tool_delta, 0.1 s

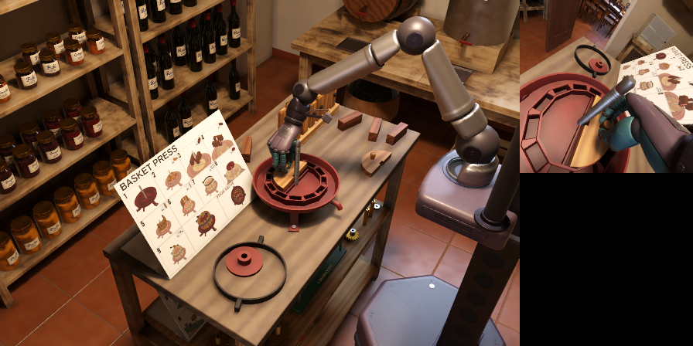R 80 1015 1219, 4 100 -3, -65 0 -76, 7, tips 15 36 123, 24 58 125, 6 59 125, -10 43 56, -22 42 51. Base. Camera 1119, 0 65 76, 100 0 0

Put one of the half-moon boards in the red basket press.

R500500512500500500493t500512495i498494498m500493497r500500500l500500500 B500500500
